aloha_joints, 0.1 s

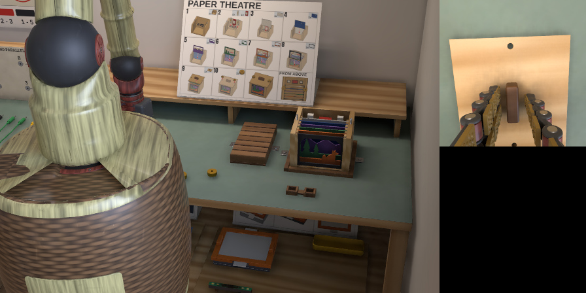R joints 3 31 50 91 -3 8 25, 472 -22 833, -1 -1 -100, -41 -91 1, 32. Torso joints 399. Base. Camera -913 -274 1708, 85 2 -52, -1 -100 -5
[0.047, 0.535, 0.876, 1.592, -0.060, 0.141, 0.436, 0.24, 0.399, 0.000, 0.000, 0.000]

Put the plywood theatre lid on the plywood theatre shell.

[0.045, 0.543, 0.880, 1.585, -0.061, 0.132, 0.439, 0.24, 0.399, 0.000, 0.000, 0.000]
